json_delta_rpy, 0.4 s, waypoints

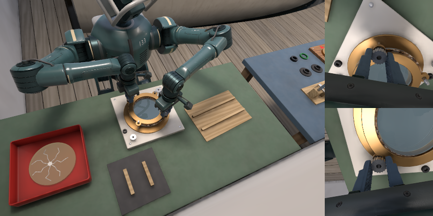R 300 -63 941, 0 1 -100, 99 14 0, 26. L 426 65 940, -1 0 -100, 35 -94 0, 26. Base. Camera 787 -193 1652, -45 30 -84, 39 91 11

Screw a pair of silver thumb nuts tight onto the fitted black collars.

{"right": {"position": {"x": 1.0, "y": -0.4, "z": 1.0}, "rotation": {"roll": -0.5, "pitch": -0.4, "yaw": -57.5}, "grip": 0.00}, "left": {"position": {"x": 2.3, "y": -0.3, "z": 0.0}, "rotation": {"roll": -0.2, "pitch": -0.3, "yaw": -57.3}, "grip": 0.00}, "base": {"forward": 0.1, "left": -0.1, "turn_left": 0.0}}
